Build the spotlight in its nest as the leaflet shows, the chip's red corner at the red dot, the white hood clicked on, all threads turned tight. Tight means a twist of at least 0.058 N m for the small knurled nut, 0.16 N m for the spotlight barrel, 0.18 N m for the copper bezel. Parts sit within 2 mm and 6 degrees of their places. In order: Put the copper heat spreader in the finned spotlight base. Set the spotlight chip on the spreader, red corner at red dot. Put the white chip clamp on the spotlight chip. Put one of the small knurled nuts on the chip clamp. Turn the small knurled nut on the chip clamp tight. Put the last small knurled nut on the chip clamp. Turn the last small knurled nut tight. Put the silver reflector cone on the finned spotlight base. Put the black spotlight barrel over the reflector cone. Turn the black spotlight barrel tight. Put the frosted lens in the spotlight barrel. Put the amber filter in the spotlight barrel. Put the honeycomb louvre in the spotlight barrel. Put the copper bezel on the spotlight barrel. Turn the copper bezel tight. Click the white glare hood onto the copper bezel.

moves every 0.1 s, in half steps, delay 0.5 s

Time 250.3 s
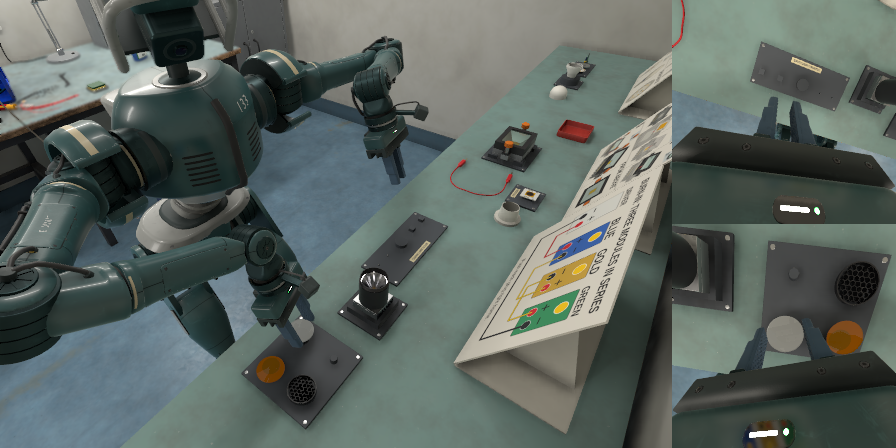C541 R481658356531594490468500405049e414581312 L532630434529594482448500415018e530590517

R544484536500484500500
R527496524500488500500
R513500510
R504500502
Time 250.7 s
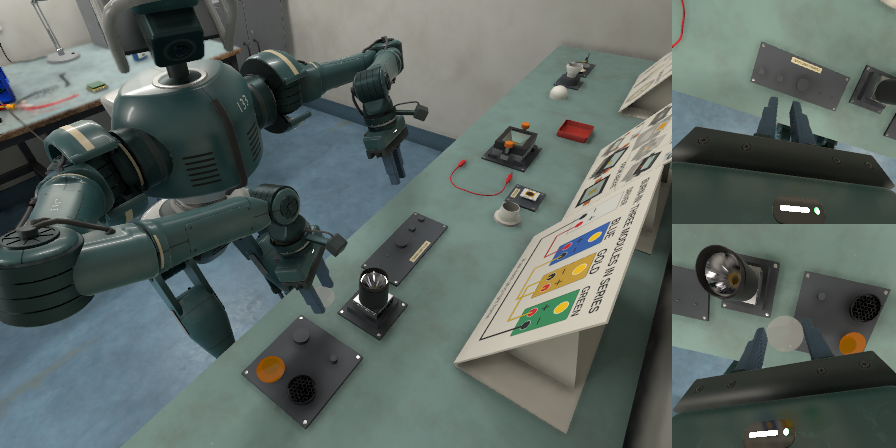C541 R493644365531595493478500403049e425573317 L532630434529594482448500415018e530591517

hold
hold
hold
hold
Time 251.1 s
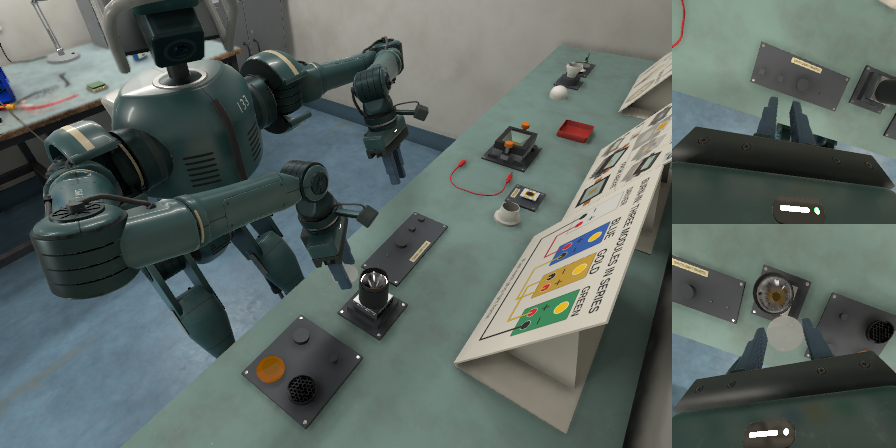C541 R503639373531595496489500401049e434571323 L532630434529594482448500415018e530591517

hold
R520500498
R541500497500500498500
R553502496
R553502496
R539504497500500498500
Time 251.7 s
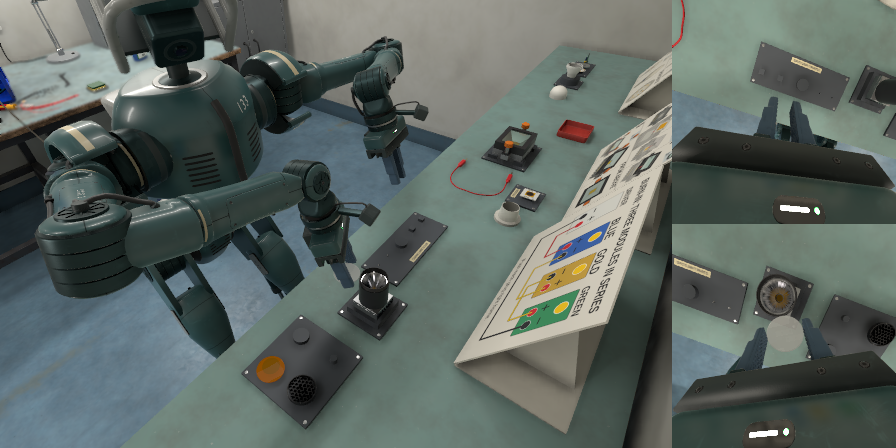C541 R503639374531595497490500401049e434572323 L532630434529594482448500415018e530591517

R520506498
hold
R502502500
hold
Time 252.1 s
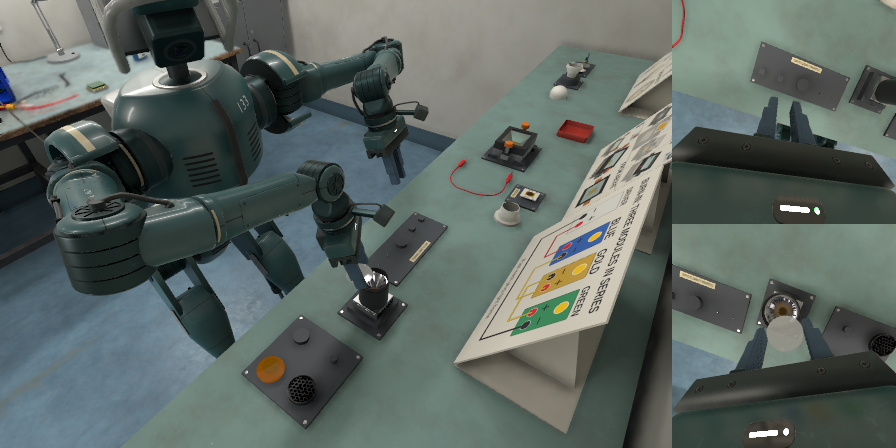C541 R510640373532595497490500401049e438573326 L532630434529594482448500415018e530591517

hold
hold
hold
R500502498
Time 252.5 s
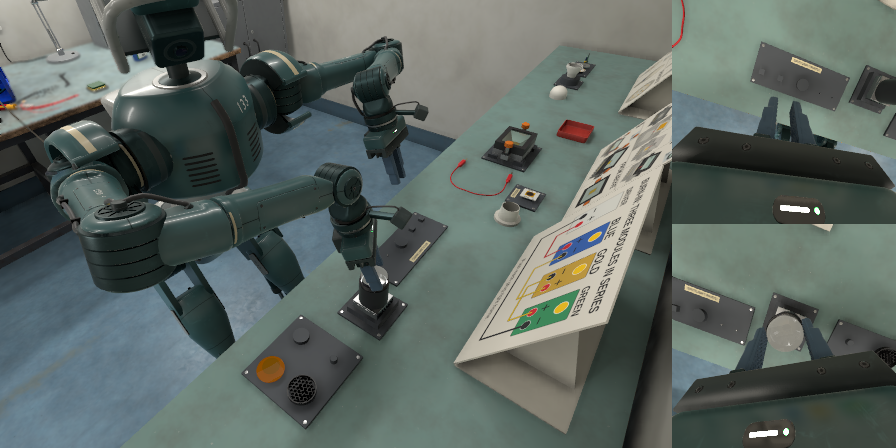C541 R516640373532595497490500401049e441575327 L532630434529594482448500415018e530591517

R500504498
R500504500
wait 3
R500502500500500500511
hold
